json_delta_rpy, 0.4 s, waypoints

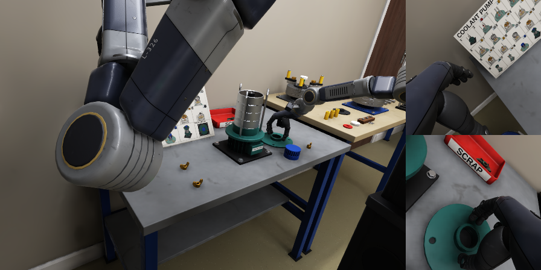R 551 -321 32, 0 0 -100, 98 17 0, 59, tips 15 10 124, 24 83 125, 7 84 125, -10 40 66, -21 40 59. L 383 329 336, 0 0 -100, -100 0 0, 96, tips 15 12 123, 21 -106 124, 4 -106 125, -13 -107 122, -28 -104 102. Base. Camera -221 424 491, 81 -40 -43, -41 -91 8

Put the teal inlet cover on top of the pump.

{"right": {"position": {"x": 0.0, "y": 0.0, "z": -6.0}, "rotation": {"roll": -0.3, "pitch": 0.2, "yaw": -0.5}, "grip": 0.60, "thumb": {"thumb_x": 0.1, "thumb_y": 0.1, "thumb_z": 0.0}, "index": {"index_x": 0.0, "index_y": 0.2, "index_z": 0.0}, "ring": {"ring_x": 0.0, "ring_y": 0.0, "ring_z": 0.1}, "little": {"little_x": -0.7, "little_y": -0.1, "little_z": 0.0}}, "left": {"position": {"x": 0.0, "y": 0.8, "z": -0.2}, "rotation": {"roll": 0.3, "pitch": 0.0, "yaw": 0.2}}, "base": {"forward": 0.0, "left": 0.3, "turn_left": 0.0}}
